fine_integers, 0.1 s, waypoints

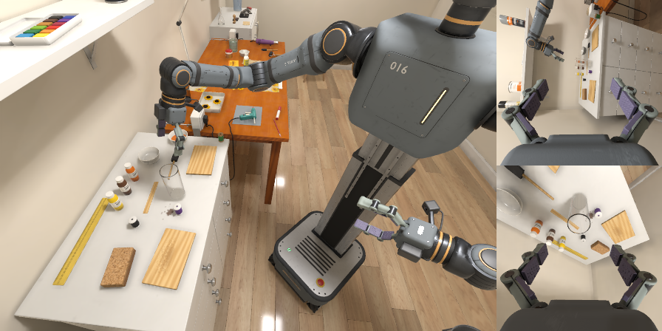R 538 -449 253, 34 0 -94, 0 100 0, 106. L 300 75 273, 20 -96 -21, -27 16 -95, 106. Camera 687 118 743, -44 -51 -74, -77 64 2
53837,-44905,25312,-60,27976,61,10596,30030,7502,27306,5250,-23726,19591,10600

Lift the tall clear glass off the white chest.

54004,-45024,25112,-25,28006,197,10597,35528,9449,26306,9943,-21888,22072,10600
